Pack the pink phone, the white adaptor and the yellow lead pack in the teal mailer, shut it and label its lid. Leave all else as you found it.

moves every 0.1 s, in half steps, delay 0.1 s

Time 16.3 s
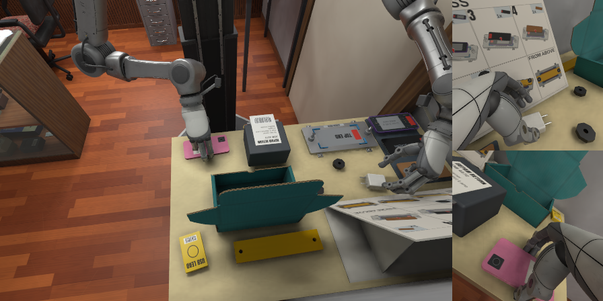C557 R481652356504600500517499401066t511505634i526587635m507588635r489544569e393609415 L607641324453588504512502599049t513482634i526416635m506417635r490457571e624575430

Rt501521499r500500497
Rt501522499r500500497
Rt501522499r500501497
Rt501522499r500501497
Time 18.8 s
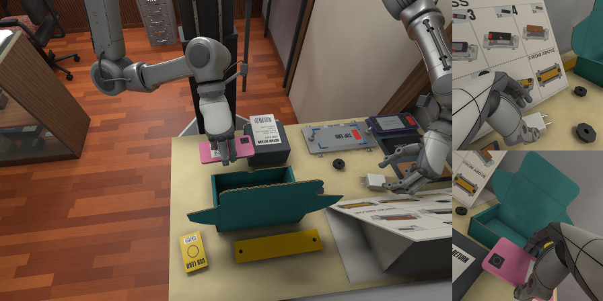C557 R500626336505600493513492401065t511507634i525587635m507588635r489547560e416610393 L607641323453588504512502599049t513482634i526416635m506417635r490457571e624575430

R553502408500502500500t500520499e561474435
R545514408504502501500t500520499e551470436
R539532417509500501500t500520499e533460427
R527550439508500500500t500520499e518468444
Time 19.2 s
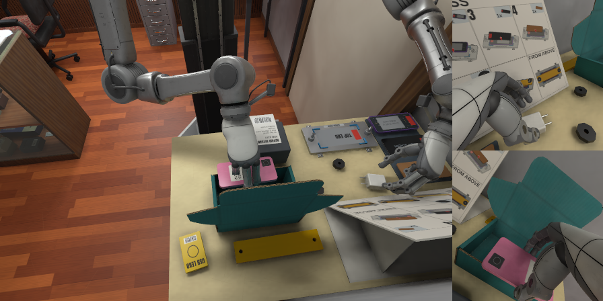C557 R512627318503600494512494401065t511507634i525587635m507588635r489547560e430605380 L607641323453588504512502599049t513482634i526416635m506417635r490457571e624574430

R509564470504502499500t500520499e505490482
R498572494501502497500t500520499
R493574504t500520499
R495566504t500520499
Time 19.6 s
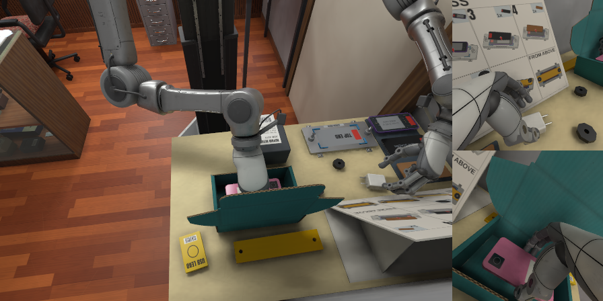C557 R516640309503600499511499401065t511507634i525587635m507588635r489547560e432602374 L607641323453588504512502599049t513482634i526416635m506417635r490457571e624575431

R496550501t499520499
R496530501t499520499
R496512501t499520499m500492499
Rt499520499
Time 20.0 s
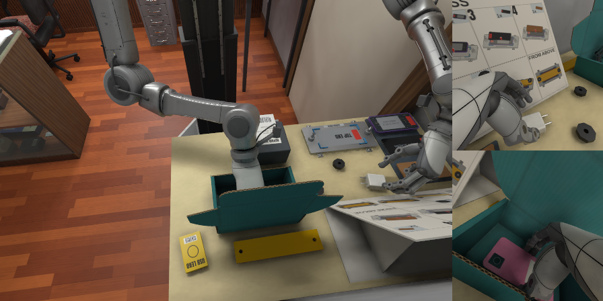C557 R516651309503600499511498401065t511507634i525587635m507588635r489547560e432604377 L607641323453588504512502599049t513482634i526416635m506417635r490457571e624575431

Rt499520499
Rt499520498
Rt499510500i500495500m500496499 L496506501
Rt500500501i500499500m500499500 L490522503
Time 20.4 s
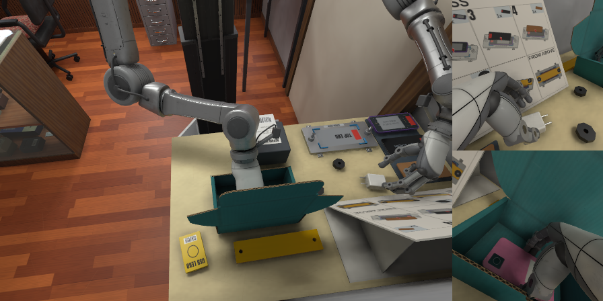C557 R516651309504600499511498401065t511507634i526587635m507588635r489547560e432604377 L607641323453588504512502599049t513482634i526416635m506417635r490457571e624575430

Rt500499500i500501500m500501500 L489532504500498500500
L489532504
R497482503t500500499i500501500m500502500 L488526502
R497452503t500499500i500501500e497490484 L490524501
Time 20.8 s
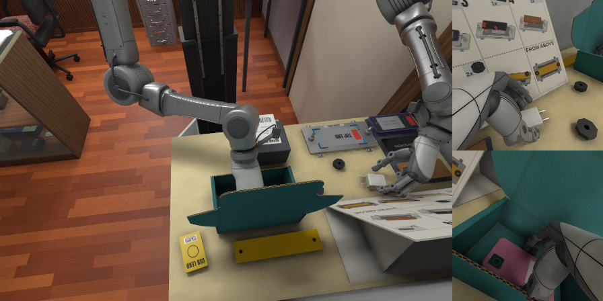C557 R516651309503600499511498401068t511505634i526589635m507589635r489547560e432604377 L605647324453588504511502599049t513482634i526416635m506417635r490457571e622577430

R498444501t499495500i500505500m500506500 L494518502
R498466501t499493500i500509500m500511500r500498505
Rt499494500m500511500 L498502501m500498501
Rt499495499m500509499r500499506
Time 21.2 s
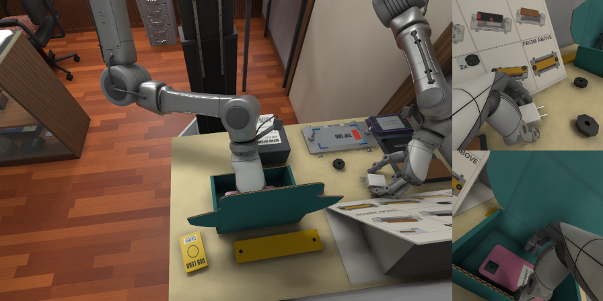C557 R516643310504600499511498401077t511502634i526596635m507596636r489545563e431603375 L604651324453588504511502599049t513482634i526416635m507418635r490457571e620579429

Rm500506499r500499506 Lm500497501
Rt500501500m500501500r500499506
Rt500504500i500498500m500497500 Lm500496501
Rt500511501i499494501m500493500r500500499 Lt500499500m500498501
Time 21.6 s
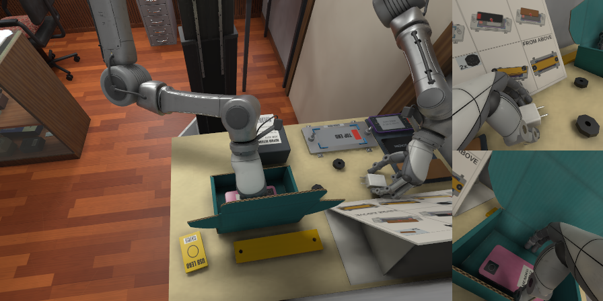C557 R516643310504600499511498401081t511502634i526598635m507600635r489544570e431603375 L604651324453588504511502599049t513482634i526416635m507418635r490457571e620579429

R498472501t500518500i499491500m500490499r500500497 Lt501496500i500503501m500503501
R496434501497500499500t500498499i500503500m500501500r500499501 Lt501492500i500507500m500507500
R478414517495498497500t499492499 Lt502490500i500510500m500510500
R465434528492498496500r500500502 Lt501495500i500506500m500506500
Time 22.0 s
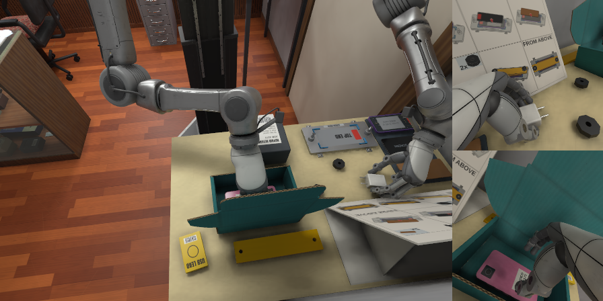C557 R515634310505600497511497401067t512511634i525594636m507594635r489543570e431602374 L604650323453588503511502599040t514477634i526421636m507421635r490457571e620579429

R471468522m500502500e472502505 Lt500499500i500501500m500501500
Re491498497 Lt501492498i499503499m499503499r500499499
Lt501485496i499506498m499506497r500500497
R498500501500500500500m500501500 Lt501486497
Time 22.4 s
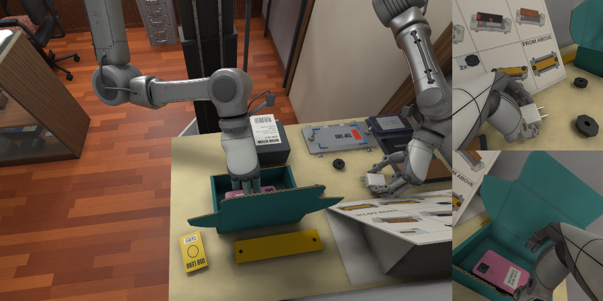C557 R511628313506600494512494401078t511504634i526598636m507598635r489544571e426602375 L604650324453588504511502599036t514475634i526423636m507423636r490456571e620579429

R466494498502500499500t499496500i500504500m500504500 L501492502t501485497i499507499m500507498r500500497
R421490496504498499500t499493500i500507500m500508500 L501484502t501483496i499508498r500500497
R393490492505496496500t498490500i500509500m500510500 L503472501t501487497i499507499m500506499r500500497
R384496490505496496500t498490499i500510499m500511500e400488515 L504462501t500489498i499506499m499505499r500500497
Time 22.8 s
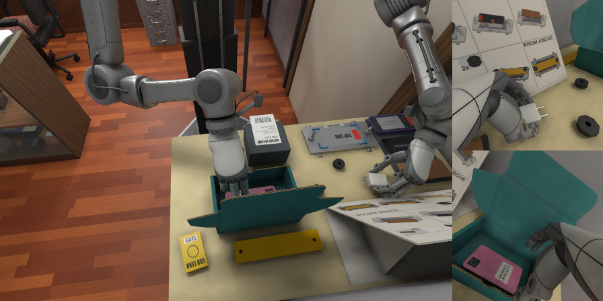C557 R502627312506600496513495401089t510498634i526604636m507604635r489544571e420603376 L605649324453588504511502599035t514474634i526423635m507423635r490457567e620579429

R386502485505498496500e400482515 L508454500t500489498r500500497
R391508480503498497500e405478517 L511450501t500489498r500499497
R397518467503496497500e414474514 L507462502t500489498r500499497
R405524452503494497500e427470506 L503480501t500489498i500506499
